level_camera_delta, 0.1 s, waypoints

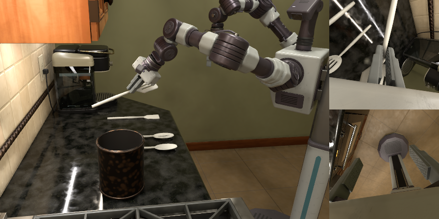R 259 296 1396, 0 100 0, 59 0 81, 104. L -132 349 1048, -62 78 10, -58 -54 61, 9. Camera 567, 1 37 93, 100 -3 0

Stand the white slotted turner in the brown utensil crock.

R500500500500500500500 L507450440522481502492
